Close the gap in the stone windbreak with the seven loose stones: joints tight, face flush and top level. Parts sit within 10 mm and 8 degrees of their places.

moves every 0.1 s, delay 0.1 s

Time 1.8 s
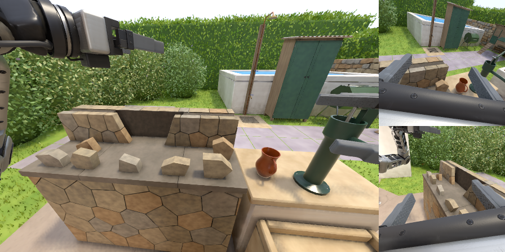C526 R558518301413507548544467584110e612574235 L475489338557507582582503443110e395538302 E524526

hold
R500498500 L500498500
R500491500e500491500 L500491500e500491500
R500483500e500483499 L500483500e499483499
R500477500e500477500 L500477499e501478501
R500474500e501475502 L500473500e504476505
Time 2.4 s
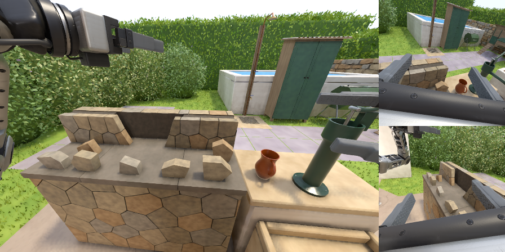C526 R558517301413507548544467584110e612575235 L475489339557507582582503443110e395539302 E524526

R500475500e501476502 L501475501e503476504
R500479500e500479501 L500479500e501479501
R500480500e500480500 L500480499e500480500
R500480500e500480500 L500480500e500480500
R500482500e499482499 L500482500e498481498
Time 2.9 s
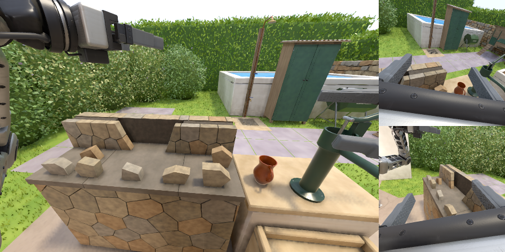C526 R558516301413507548544467584110e612574235 L475487338557507582582503443110e396538304 E524526

R500489500e498487496 L500488500e494485493
hold
L500500500
hold
hold
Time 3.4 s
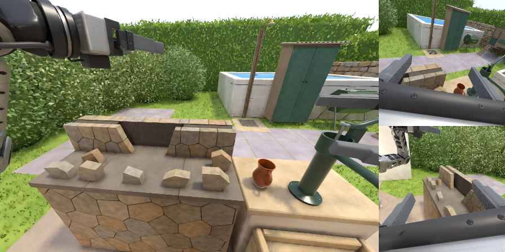C526 R558518301413507549544467584110e612574234 L475489338557507582582503443110e395538302 E524526

hold
B500500502
B500500508
B500500519
L499500500 B500500531
R499499500 B500500542
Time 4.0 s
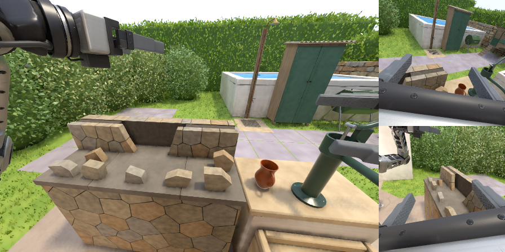C526 R558518301413507548544467584110e612574234 L475489339557507582582503443110e395538302 E524526

L499500500 B500500551
R499500500 B500500559
L499500500 B500500566
B500500571
B500500575
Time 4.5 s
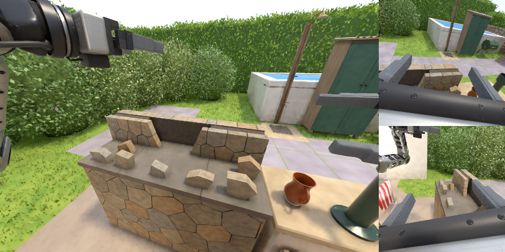C526 R557518301413507548544467584110e612574235 L475489338557507582582503443110e394538302 E524526

R500500501 B500500577
B500500577
B500500575
B500500572
B500500567
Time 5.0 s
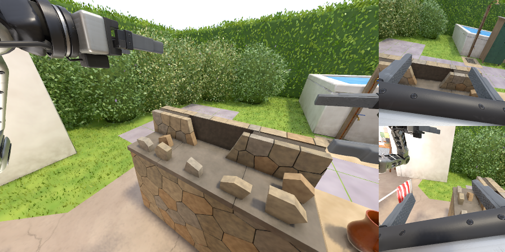C526 R557518301413507548544467584110e612574235 L475489338557507582582503443110e394538301 E524526

B500500561
B500500553
B500500544
R501500499 B500500534
L501500500 B500500523
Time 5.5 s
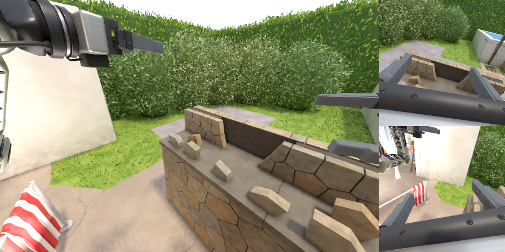C526 R557518301413507548544467584110e612574235 L475489338557507582582503443110e395538301 E524526

B500500511
R501500499 L502500500 B504500503
B513500499
B525500499
B538500500
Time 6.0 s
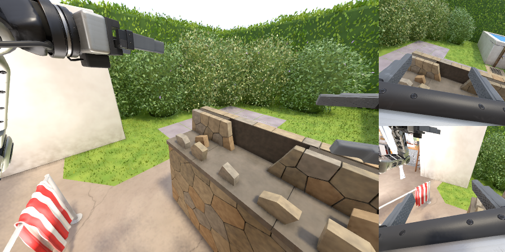C526 R558518301413507549544467584110e612574235 L475489338557506582582503443110e395538303 E524526

B548500501
B555500501
B560500501
B563500501
B562500501
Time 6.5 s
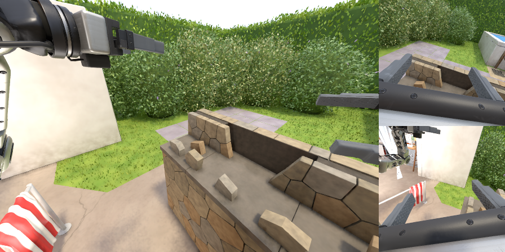C526 R558518301413507549544467584110e612574235 L475489338557507582582503443110e395538302 E524526

B559500500
B553500500
B544500500
B534500501
B522500501
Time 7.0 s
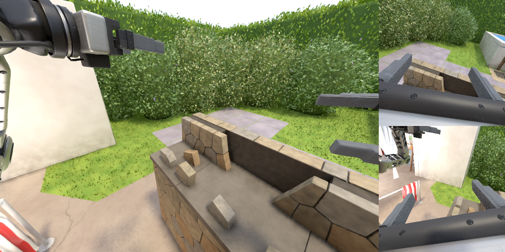C526 R558518301413507548544468584110e612574234 L475489339557507582582503443110e395538302 E524526

B510500500
B502500496
B499500490
B499500481
B500500472
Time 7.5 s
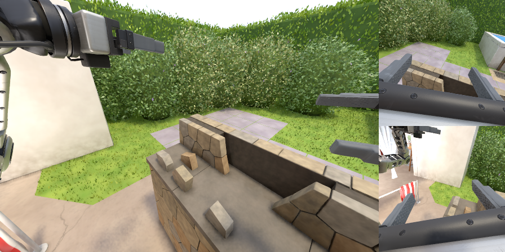C526 R558518301413507548544467584110e612574235 L475489338557507582582503443110e395538302 E524526

R501500500 B501500464
L501500500 B501500457
B501500450
B500500443
R501500500 B500500437
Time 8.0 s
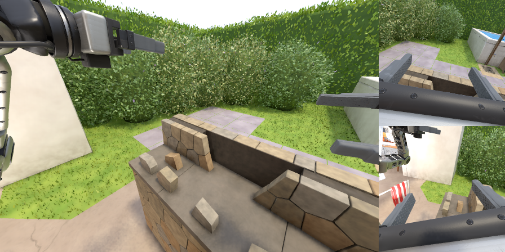C526 R558518301413507549544467584110e612574234 L475489339557507582582503443110e395538302 E524526

B500500432
B500500427
L501500500 B500500424
B500500422
B500500420
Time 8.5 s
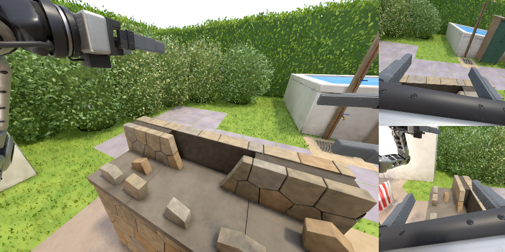C526 R558518301413507549544467584110e612574234 L476489339557507582582503443110e395538302 E524526

B500500419
B500500419
B500500420
B500500422
B500500425
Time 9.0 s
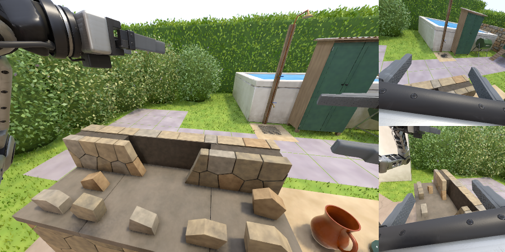C526 R558518301413507549544467584110e612574234 L476489339557507582582503443110e395538303 E524526

B500500429
B500500434
B500500439
B500500445
L499500500 B500500452
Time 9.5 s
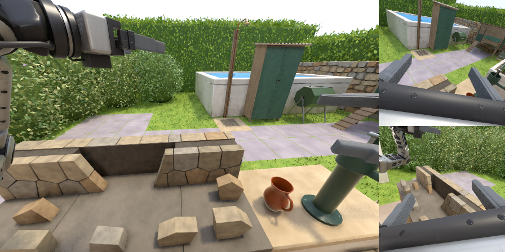C526 R558518301413507549544467584110e612574234 L476489339557507582582503443110e395538303 E524526

B500500459
R499500500 B500500467
B500500475
L499500500 B500500484
R499500501 B500500492
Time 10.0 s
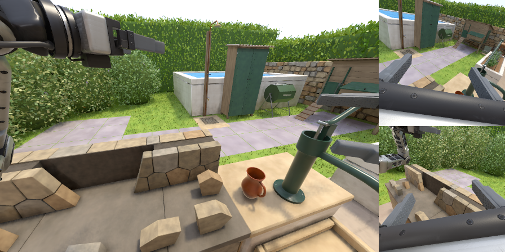C526 R558518301413507549544467584110e612574234 L475489339557507582582503443110e395538302 E524526

hold
L499500500
hold
hold
hold
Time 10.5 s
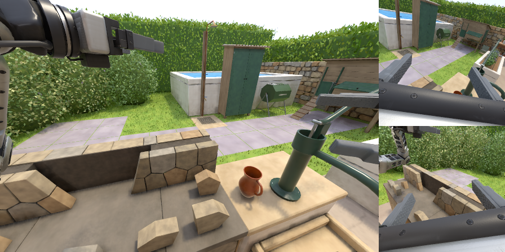C526 R558518301413507548544467584110e612574235 L475489338557507582582503443110e395538302 E524526

E512505
E538517
E571532
E599544
E613550
E609548
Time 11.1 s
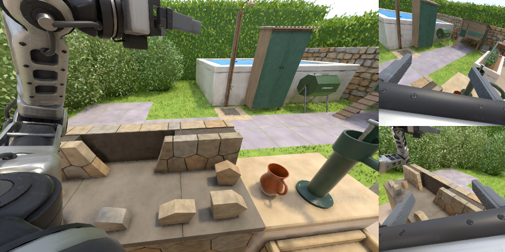C532 R574515286427507568563467570110e610572208 L503487343575507565565503424110e416536327 E538532

E587538
E553523
hold
hold
hold
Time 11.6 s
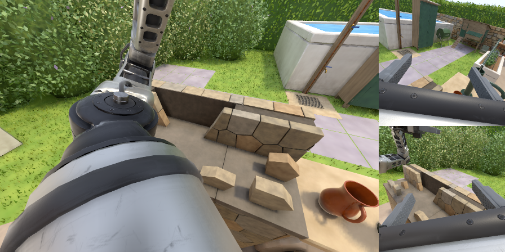C543 R590512253462507592587467538110e591568167 L549483334596507528528503404110e464532356 E562543

hold
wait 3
L501501498500501500500
L503502494500503501500
L505505489499507501500
L508507484499510501500
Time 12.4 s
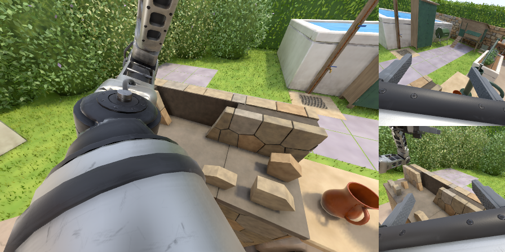C543 R590512252463507593587467537110e590568166 L551484332597507525525503403110e466532356 E563543

L509509478498513502500e503504500
L509510472497516502500e504506500
L508510467496519502500e506510501
L507510462495522501500e508511500
L504508459493524499500e506513499
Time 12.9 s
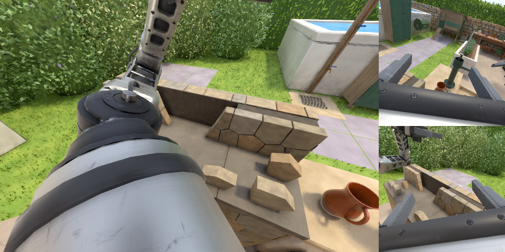C543 R590512252463507593587467537110e590568166 L555489319599511498498499400110e468536356 E563543

L499504457490526498500e506516499
L494500457487527497500e506517498
L489494460484527495500e506519497
L485488466481526494500e507521496
L482482474477524493500e505523495
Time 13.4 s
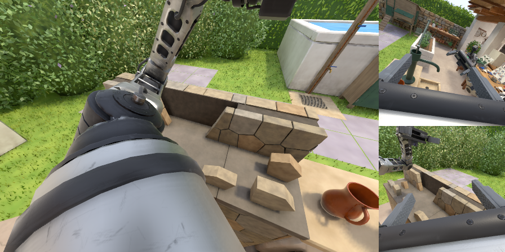C543 R590512252463507593587467537110e590568166 L554490296587500450451480415110e471544356 E563543

L480475485472522492500e503525493
L480471499468519491500e502527491
L483469515465515492500e500528490
L488471531462511494500e498528488
L494477546459507496500e496529486
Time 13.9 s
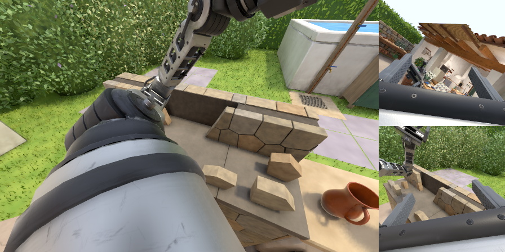C543 R590512252463507593587467537110e590568166 L544476292560454434421455459110e472558352 E563543

L501488560457502500500e493529484
L508502570456499504500
L513518576456496508500e488527480
L518536577457494513500e485524479
L522556576457493519500e483523477
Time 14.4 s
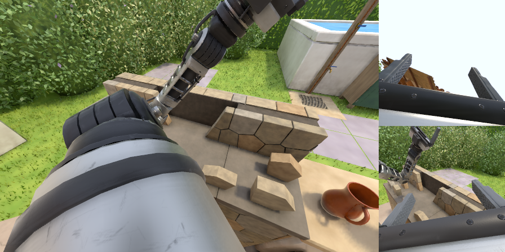C543 R590512252463507593587467537110e590568166 L545473325560421486421439505110e468573343 E563543

L521572566459494522500e482521475
L517584553462495525500e481518475
L512594538465496528500e480516474
L506599523467499529500e479513474
L499599508470502529500e478510475
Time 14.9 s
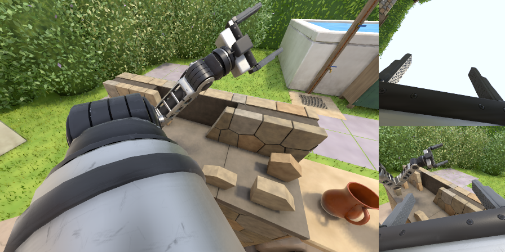C543 R590512252463507593587467537110e590568166 L555515358585465540448429548110e457584329 E563543

L492596494472505529500e478507476
L486589481474507528500e479505476
L480580472476510526500e480502477
L476570466478511524500e480500478
L473559462480512521500e481498480
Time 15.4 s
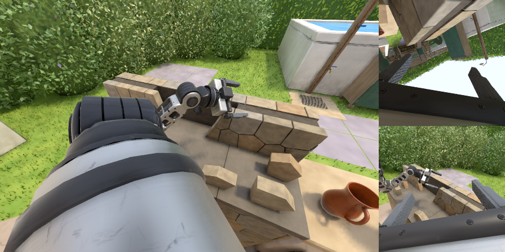C543 R590512252463507593587467537110e590568166 L549565353589533531490448585110e445588314 E563543

L472548461482513518500e483497482
L472538461484513515500e485497484
L473529463485512513500e486496486
L475522467487511511500e488495488
L478516471489509508500e490495489
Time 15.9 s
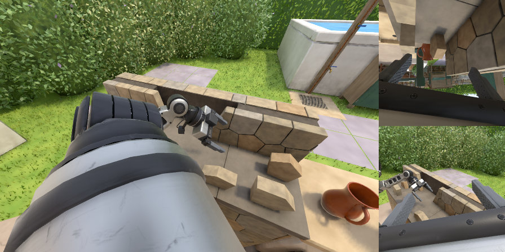C543 R590512252463507593587467537110e590568166 L534590331576565494524481595110e435586304 E563543

L482511477491508506500e492496491
L486507482493507504500e494497494
L490504487495505503500e495498496
L493502492497502502500
L497501497499501501500
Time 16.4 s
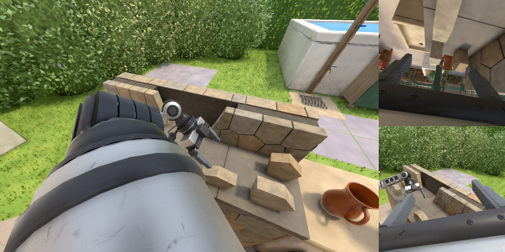C543 R590512252463507593587467537110e590568166 L524596319566570474538499592110e431584298 E563543

hold
hold
L502513500500500500484
L504527499
L507538497
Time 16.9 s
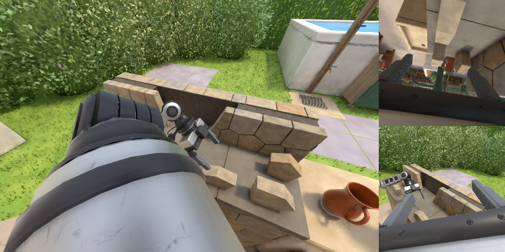C543 R590512252463507593587467537110e590568166 L524598318565571472539500592094e431584297 E563543

L508544497
L510548496
L513548495e513512488
L516543494e516513490
L516538493e516511493
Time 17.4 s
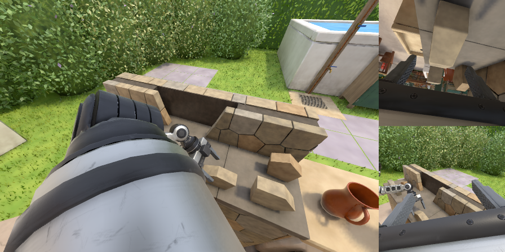C543 R590512252463507593587467537110e590568166 L529623316565570472540500592094e434589290 E563543

L513529494e513509495
L510519496
L505509498
hold
L500500500
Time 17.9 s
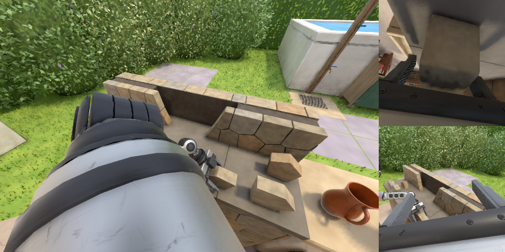C543 R590512252463507593587467537110e590568166 L535636313565570472540500592094e440593288 E563543

L500500500500500500460
L500500500500500500460
L500500500500500500463
hold
hold
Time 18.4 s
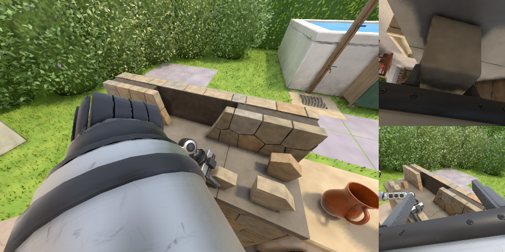C543 R590512252463507593587467537110e590568166 L535636313565571472540500592052e440593288 E563543

hold
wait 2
L499488503501499500500
L497477507503498500500
L492470520507496500500
L483470533511495501500e489491506
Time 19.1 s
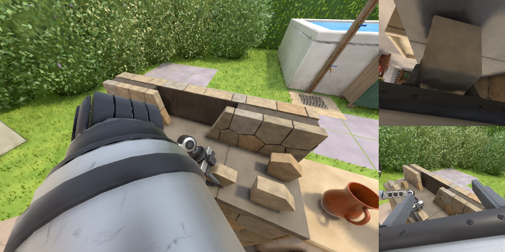C543 R590512252463507593587467537110e590568166 L534631315565572476537498593052e439592288 E563543

L478476541514494502500
L477484543515493503500
L478490541515492505500
L480492539516493505500
L481493536516494506500e498498500
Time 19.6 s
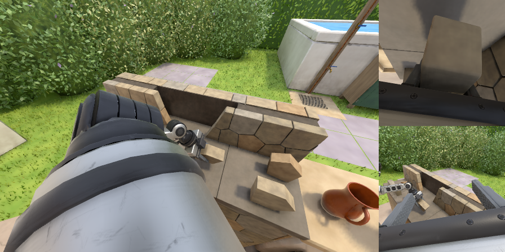C543 R590512252463507593587467537110e590568166 L522623337560580504526475593052e433588291 E563543

L481493534515494508500e500500502
L481493533514494509500e500499507
L481493533513495511500e500497511
L480493533512495513500e501497516
L479493533510496514500
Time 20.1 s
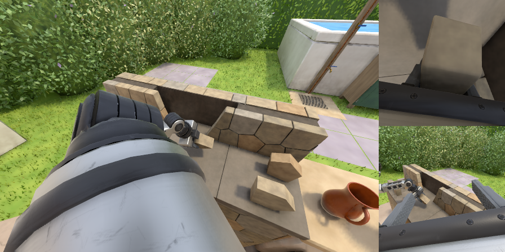C543 R590512252463507593587467537110e590568166 L512622356544584531524456586052e432587294 E563543

L478493532508497515500
L479493532506497516500
L479494530503498517500
L479494529500498517500
L479493529498498517500
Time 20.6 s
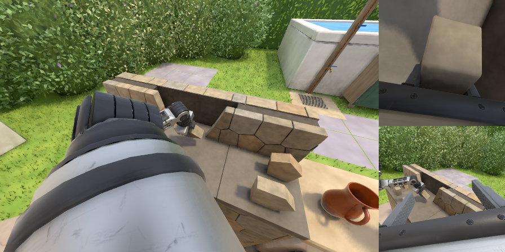C543 R590512252463507593587467537110e590568166 L500620374515590542534456583052e434583308 E563543

L479492528496498517500e512487534
L479492528495498517500
L478492529494497516500
L477492532493497515500
L476493535492497515500
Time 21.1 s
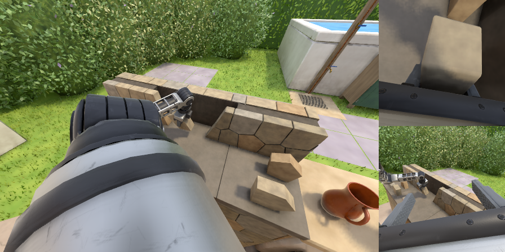C543 R590512252463507593587467537110e590568166 L488619391483593532541477588052e440575327 E563543

L475494536492498514500
L476496535493498511500
L481500525495498508500
L488504515497499506500
L495502506
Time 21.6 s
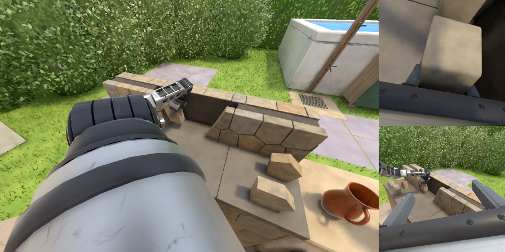C543 R590512252463507593587467537110e590568166 L476620408463591517539499592052e450565342 E563543

L499498501500500501500
hold
hold
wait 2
L501495499
L502495498
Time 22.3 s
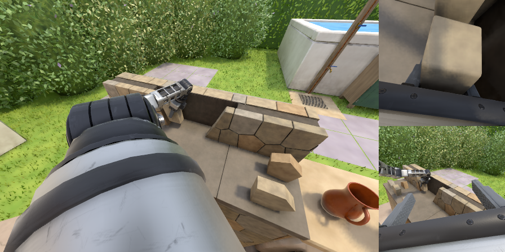C543 R590512252463507593587467537110e590568166 L475621409461591517539500592052e452565343 E563543

hold
hold
hold
L498503500
L496510500
L496513500
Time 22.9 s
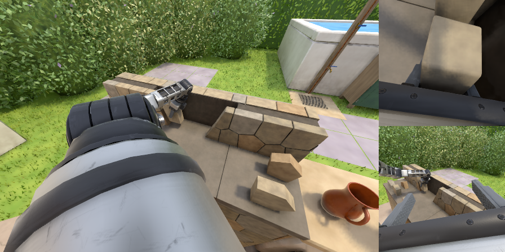C543 R590512252463507593587467537110e590568166 L475622409461591517539500592052e452565343 E563543

L497512501
L498510501
L497509500
L498506500
L499505500
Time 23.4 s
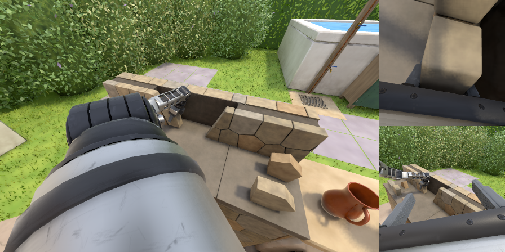C543 R590512252463507593587467537110e590568166 L473631409461591517539500592052e454568341 E563543

L499503501
L498502500
hold
hold
L500497500500500500500
hold
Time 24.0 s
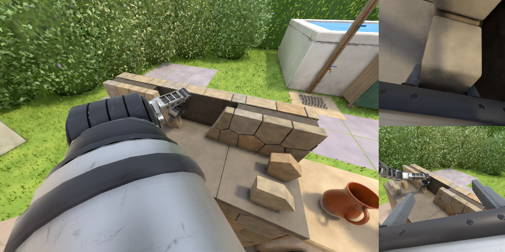C543 R590512252463507593587467537110e590568166 L473633410461591517539500592052e455569342 E563543

hold
hold
L501496499
hold
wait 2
L500499499500500500540
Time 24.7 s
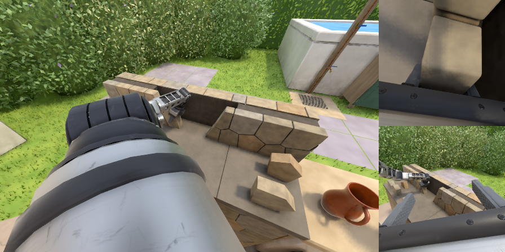C543 R590512252463507593587467537110e590568166 L473633410461591516539500592052e455569341 E563543

L500499500500500500540
L500499500500500500540
L500502498500500500512
L501500498
L504490497
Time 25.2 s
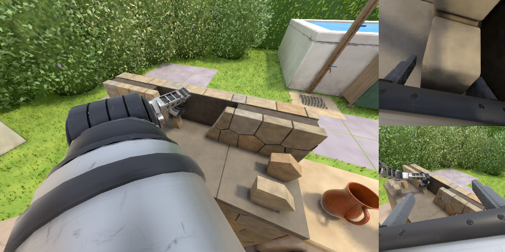C543 R590512252463507593587467537110e590568166 L473632410461591517539500592094e455568342 E563543

L507477494
L510465489500500501500
L511459482500500502500
L505461472500500502500
L496467463501500502500
